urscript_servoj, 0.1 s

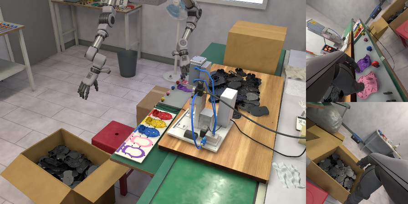R joints 42 -10 24 147 34 -150, 641 -76 51, -1 -11 -99, 100 -9 0, 96, tips 15 -12 123, 26 105 124, 5 106 125, -16 106 122, -40 102 103. L joints -53 12 105 -56 -31 65, 151 388 77, -2 35 -94, -96 -26 -8, 18, tips 15 -23 125, 22 -70 126, 5 -44 74, -11 -40 66, -27 -38 59. Torso joints 580. Base. Camera 1851 937 963, -76 -36 -53, -44 90 2
servoj([0.7345, -0.1693, 0.4165, 2.5651, 0.5898, -2.6213]) # right
rq_move(0) # right
set_thumb([0.015, -0.012, 0.123]) # right
set_index([0.026, 0.105, 0.124]) # right
set_middle([0.005, 0.106, 0.125]) # right
set_ring([-0.016, 0.106, 0.122]) # right
set_little([-0.040, 0.102, 0.103]) # right
servoj([-0.9272, 0.2052, 1.8373, -0.9757, -0.5468, 1.1294]) # left
rq_move(207) # left
set_thumb([0.015, -0.023, 0.125]) # left
set_index([0.022, -0.070, 0.126]) # left
set_middle([0.005, -0.044, 0.074]) # left
set_ring([-0.011, -0.040, 0.066]) # left
set_little([-0.027, -0.038, 0.059]) # left
set_torso([0.580])
set_base([0.000, 0.000, 0.0000])

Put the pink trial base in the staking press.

servoj([0.7335, -0.1691, 0.4191, 2.5663, 0.5909, -2.6229]) # right
servoj([-0.9096, 0.2060, 1.7812, -1.0254, -0.5231, 1.1895]) # left
rq_move(213) # left
set_thumb([0.015, -0.026, 0.125]) # left
set_index([0.022, -0.067, 0.126]) # left
set_middle([0.005, -0.043, 0.074]) # left
set_ring([-0.012, -0.040, 0.066]) # left
